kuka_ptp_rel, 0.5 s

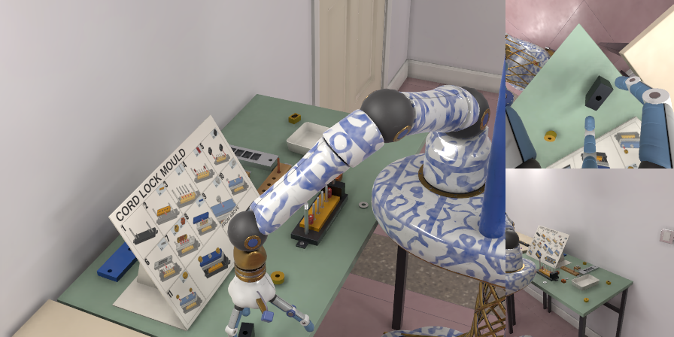R joints -80 59 -29 77 33 51 26, 314 501 57, 0 1 -100, 95 30 0, 126, tips 0 -111 126, 44 25 147, -44 26 147. Torso joints 583. Base. Camera -243 1433 1209, 41 -71 -57, -88 -47 -5

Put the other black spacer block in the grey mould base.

PTP_REL {A1 0.60, A2 2.12, A3 1.05, A4 -0.44, A5 0.52, A6 -1.88, A7 -0.25}
GRIP(125.6)
